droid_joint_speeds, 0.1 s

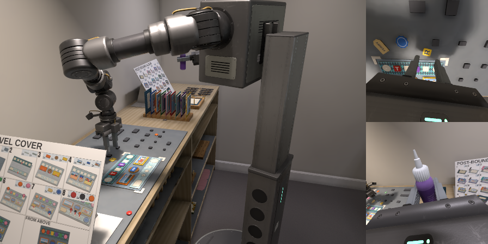R joints 42 72 -71 123 13 -13 -115, 555 -279 1215, 81 57 -14, 57 -82 0, 32. L joints 76 44 -111 97 -60 -13 -30, 468 331 934, 0 0 -100, 15 -99 0, 38. Torso joints 931. Base. Camera -383 982 1467, 54 -75 -38, -81 -59 0

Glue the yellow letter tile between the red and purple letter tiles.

[0.01, -0.01, 0.00, -0.01, -0.02, 0.00, 0.01, 1.00, -0.20, -0.10, -0.03, -0.27, 0.19, -0.03, -0.18, 0.65, -0.003, 0.000, 0.000, 0.00]
